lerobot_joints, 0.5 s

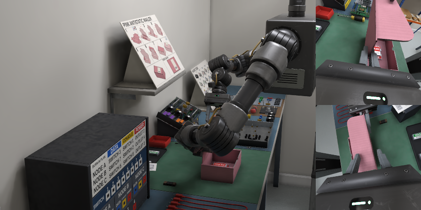R joints 53 30 -72 121 -65 -19 70, 373 -20 221, -3 62 -78, 100 6 0, 50. L joints 24 46 -60 104 -37 8 28, 375 110 132, 4 -88 -47, -100 -4 -1, 6. Torso joints 927. Base. Camera -169 1807 814, 39 -88 -27, -91 -40 -1
{"right_j1.pos": 53.1, "right_j2.pos": 29.9, "right_j3.pos": -71.7, "right_j4.pos": 121.0, "right_j5.pos": -64.6, "right_j6.pos": -19.4, "right_j7.pos": 69.5, "right_grip.pos": 45, "left_j1.pos": 23.9, "left_j2.pos": 46.1, "left_j3.pos": -59.6, "left_j4.pos": 103.9, "left_j5.pos": -37.4, "left_j6.pos": 8.1, "left_j7.pos": 27.6, "left_grip.pos": 6, "t1.pos": 927.3, "forward.pos": 0.0, "left.pos": 0.0, "turn_left.pos": 0.0}

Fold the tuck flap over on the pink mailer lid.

{"right_j1.pos": 48.9, "right_j2.pos": 29.9, "right_j3.pos": -72.6, "right_j4.pos": 115.9, "right_j5.pos": -61.0, "right_j6.pos": -20.3, "right_j7.pos": 61.2, "right_grip.pos": 22, "left_j1.pos": 24.1, "left_j2.pos": 45.9, "left_j3.pos": -59.5, "left_j4.pos": 103.5, "left_j5.pos": -37.6, "left_j6.pos": 8.3, "left_j7.pos": 28.2, "left_grip.pos": 0, "t1.pos": 927.0, "forward.pos": 0.0, "left.pos": 0.0, "turn_left.pos": 0.0}
